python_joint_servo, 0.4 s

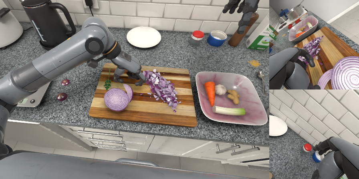R joints 51 80 -24 121 73 -87 50, 567 -265 264, 0 0 -100, 100 0 0, 96, tips 17 -13 122, 29 106 124, 6 107 125, -18 107 121. L joints 35 52 -33 129 86 -81 -16, 427 60 63, -10 5 -99, -6 100 5, 28, tips 17 -16 108, 27 -77 109, 6 -44 75, -13 -41 66. Torso joints 656. Camera 121 7 488, 55 6 -84, 10 -99 0
right.servo_j([0.895, 1.390, -0.426, 2.112, 1.270, -1.524, 0.864])
right.gripper.move(0.096)
right.move_thumb(0.017, -0.013, 0.122)
right.move_index(0.029, 0.106, 0.124)
right.move_middle(0.006, 0.107, 0.125)
right.move_ring(-0.018, 0.107, 0.121)
left.servo_j([0.618, 0.909, -0.575, 2.256, 1.500, -1.406, -0.281])
left.gripper.move(0.028)
left.move_thumb(0.017, -0.016, 0.108)
left.move_index(0.027, -0.077, 0.109)
left.move_middle(0.006, -0.044, 0.075)
left.move_ring(-0.013, -0.041, 0.066)
torso.move(0.656)

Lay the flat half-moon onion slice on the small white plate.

right.servo_j([0.894, 1.390, -0.426, 2.112, 1.270, -1.523, 0.863])
left.servo_j([0.622, 0.901, -0.583, 2.254, 1.502, -1.409, -0.287])
left.move_thumb(0.017, -0.015, 0.108)
left.move_index(0.026, -0.076, 0.109)
left.move_middle(0.006, -0.044, 0.074)
